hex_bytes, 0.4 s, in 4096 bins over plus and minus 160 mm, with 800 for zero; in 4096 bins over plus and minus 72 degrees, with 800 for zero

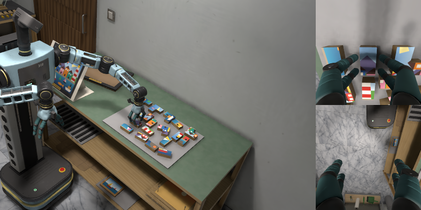R -383 1011 1069, 0 100 0, 57 0 82, 112, tips 19 -66 131, 19 66 131, -19 66 131, -19 -66 131. L 41 1253 1491, 0 100 0, 65 0 76, 44, tips 18 31 131, 19 -30 131, -19 -30 131, -19 30 131. Base. Camera 1301, 9 59 80, 99 -15 0

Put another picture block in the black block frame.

8008008008008008000008008008008008008008008008008008008007FC80087880080080099F800800800800800800800800800800800800800800800
